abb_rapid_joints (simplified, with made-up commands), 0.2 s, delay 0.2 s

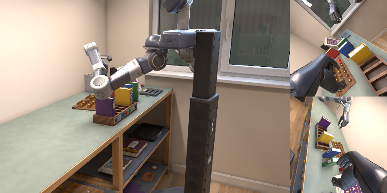R joints 80 64 -51 110 98 -98 -39, 386 -297 264, 14 0 -99, 46 88 7, 42, tips 15 18 124, 21 75 125, 4 75 125, -12 76 122, -28 78 109. L joints 49 67 -60 95 91 -82 -43, 492 136 231, 16 -8 -98, -18 98 -11, 26, tips 15 -19 124, 15 -75 126, 6 -44 74, -10 -40 66, -22 -39 59. Torso joints 626. Base. Camera -581 1392 590, 50 -82 -28, -85 -52 2
T_ROB_R: MoveAbsJ [80.1,64.2,-50.6,110.1,98.2,-98.2,-39.1], v10, fine, tool0;
T_ROB_R: g_MoveTo 41.8;
T_ROB_R: Set_thumb [15.1,18.3,124.2];
T_ROB_R: Set_index [21.0,75.2,125.2];
T_ROB_R: Set_middle [4.0,75.0,125.2];
T_ROB_R: Set_ring [-12.4,75.7,121.8];
T_ROB_R: Set_little [-27.6,77.9,109.5];
T_ROB_L: MoveAbsJ [48.6,67.3,-60.1,95.0,91.0,-82.2,-42.8], v10, fine, tool0;
T_ROB_L: g_MoveTo 25.9;
T_ROB_L: Set_thumb [15.3,-18.6,124.4];
T_ROB_L: Set_index [15.3,-75.1,125.9];
T_ROB_L: Set_middle [6.2,-43.8,74.2];
T_ROB_L: Set_ring [-9.7,-40.2,65.7];
T_ROB_L: Set_little [-21.5,-39.4,59.3];
Set_torso [625.8];
Set_base [0.0,0.0,0.0];

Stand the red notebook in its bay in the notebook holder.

T_ROB_R: MoveAbsJ [80.1,64.2,-50.5,110.1,98.3,-98.3,-39.0], v10, fine, tool0;
T_ROB_R: g_MoveTo 42.3;
T_ROB_R: Set_thumb [15.2,17.8,124.3];
T_ROB_R: Set_index [21.0,75.3,125.2];
T_ROB_R: Set_middle [4.1,74.9,125.2];
T_ROB_R: Set_ring [-12.5,75.5,121.7];
T_ROB_R: Set_little [-27.5,77.6,109.6];
T_ROB_L: MoveAbsJ [34.2,69.2,-60.8,80.6,88.1,-72.7,-45.2], v300, fine, tool0;
T_ROB_L: g_MoveTo 25.6;
T_ROB_L: Set_thumb [15.4,-18.3,124.4];
T_ROB_L: Set_index [15.2,-75.1,125.9];
T_ROB_L: Set_middle [6.0,-43.9,73.9];
T_ROB_L: Set_ring [-9.8,-40.4,65.8];
T_ROB_L: Set_little [-21.4,-39.4,59.2];
Set_base [-0.1,0.2,0.0];
